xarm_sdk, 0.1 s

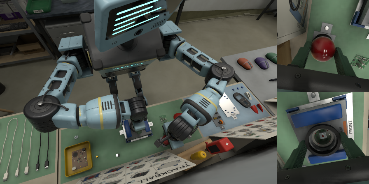R 440 -35 55, 1 1 -100, -100 1 -1, 71. L 552 93 41, -1 -1 -100, -100 1 1, 51. Base. Camera 639 -105 727, -50 17 -85, 29 96 3
right.set_servo_cartesian([439.6, -35.2, 54.5, -179.6, 0.3, -90.4])
right.set_gripper_position(547)
left.set_servo_cartesian([551.7, 93.4, 40.8, 179.3, -0.8, -90.5])
left.set_gripper_position(390)
base.move(0.0, 0.0, 0.0)

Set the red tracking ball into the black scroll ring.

right.set_servo_cartesian([439.8, -35.3, 47.3, -179.5, 0.3, -90.4])
right.set_gripper_position(454)
left.set_servo_cartesian([551.7, 93.2, 40.3, 179.4, -0.8, -90.6])
left.set_gripper_position(300)
base.move(0.2, 0.2, 0.0)
